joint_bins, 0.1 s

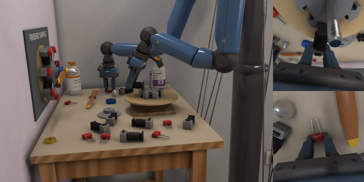R joints 12 13 81 0 -94 96, 510 -310 14, 0 0 -100, 95 -32 0, 30. L joints -35 -4 117 -3 -89 8, 422 -7 111, 36 -18 -91, 44 90 0, 29. Torso joints 838. Base. Camera 526 1234 396, -10 -96 -25, -99 11 -4

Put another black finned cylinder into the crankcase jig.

128 128 128 128 128 128 0 127 127 127 126 130 128 0 128 128 128 128
